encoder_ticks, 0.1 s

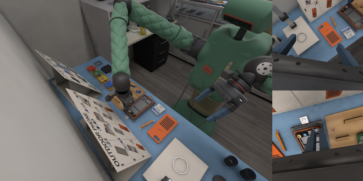R joints -49 140 46 112 114 -66 54, 717 -210 874, 0 0 -100, 2 -100 0, 10. L joints 103 53 -69 142 -100 85 -139, 553 114 1067, 62 -27 -73, -65 -70 -29, 110. Torso joints 460. Base. Camera 914 156 1483, -40 -52 -75, -77 64 -4
1491,3642,2567,3322,3349,1293,2660,10,3219,2656,1258,3664,905,3020,466,110,460,0,0,2048

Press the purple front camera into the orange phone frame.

1480,3648,2569,3324,3342,1302,2647,9,3219,2656,1258,3664,905,3020,466,110,460,0,0,2048
